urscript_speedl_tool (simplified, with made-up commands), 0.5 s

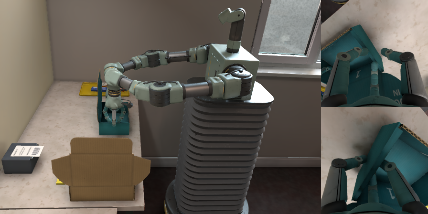R -207 817 1506, 9 99 -7, 9 -7 -99, 12, tips 0 -28 144, 6 -5 147, -4 -5 147. L -177 756 1277, 0 100 0, 13 0 -99, 36, tips 0 26 146, 23 -12 146, -23 -13 146. Base. Camera 1627, 4 46 89, 100 -8 0

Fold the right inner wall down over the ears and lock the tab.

right: speedl(in_tool([0.007, -0.001, 0.000, 0.05, 0.03, -0.38]), a=5)
right: rq_move(218)
right: set_thumb([0.000, 0.000, 0.000])
right: set_index([0.000, 0.000, 0.000])
right: set_middle([0.000, 0.000, 0.000])
left: speedl(in_tool([0.001, -0.001, 0.041, 0.00, 0.00, 0.00]), a=5)
left: rq_move(190)
left: set_thumb([0.000, 0.000, 0.000])
left: set_index([0.000, 0.000, 0.000])
left: set_middle([0.000, 0.000, 0.000])
set_base([0.000, 0.000, 0.000])
